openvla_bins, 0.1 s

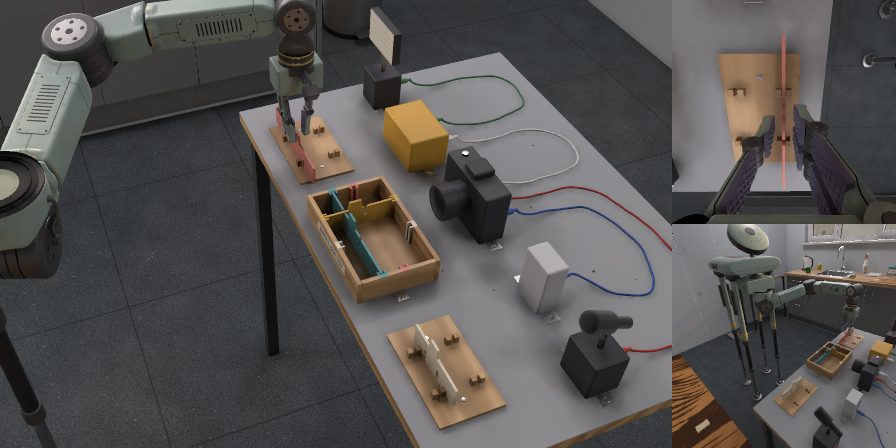R -73 -182 1534, -2 71 70, -93 25 -28, 20. Camera 1029, 2 -71 -70

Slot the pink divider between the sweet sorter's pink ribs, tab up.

128 130 130 128 128 128 0
